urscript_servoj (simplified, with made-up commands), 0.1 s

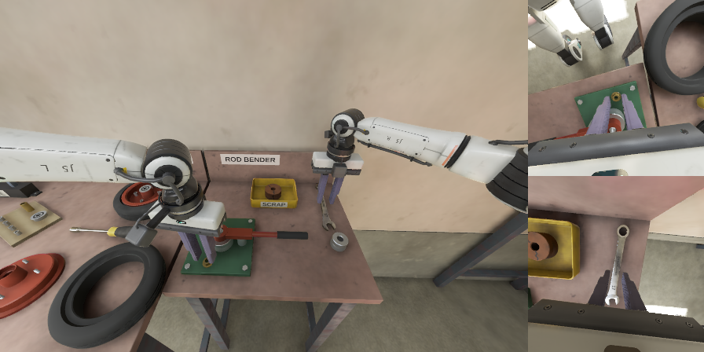R joints 91 43 -91 78 -89 90 -131, 547 -279 39, 0 0 -100, -23 -97 0, 29. L joints 113 28 -113 111 -75 72 59, 398 95 51, 0 0 -100, 30 95 0, 27. Torso joints 290. Base. Camera 156 -13 454, 79 -12 -60, -15 -99 0
right: servoj([1.5896, 0.7447, -1.5908, 1.3605, -1.5531, 1.5681, -2.2924])
right: rq_move(198)
left: servoj([1.9641, 0.4900, -1.9720, 1.9397, -1.3093, 1.2602, 1.0343])
left: rq_move(202)
set_torso([0.290])
set_base([0.000, 0.000, 0.0000])

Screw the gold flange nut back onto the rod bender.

left: servoj([1.9623, 0.4909, -1.9741, 1.9398, -1.3127, 1.2583, 1.0391])
set_base([0.000, 0.000, 0.0002])
